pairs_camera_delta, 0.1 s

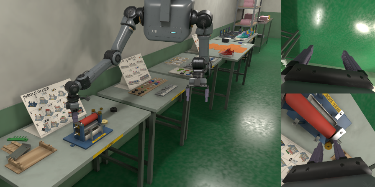R -408 158 1572, -2 92 39, 38 36 -85, 36. L 324 35 1453, -4 100 3, 95 5 -31, 94. Base. Camera 908, 2 -92 -38

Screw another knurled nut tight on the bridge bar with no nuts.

R: position x=-1 y=-1 z=-1 rotation rx=+0.5 ry=-23.2 rz=-9.5 | L: position x=+0 y=+0 z=+0 | base forward=+0 left=+0 turn_left=+0.0
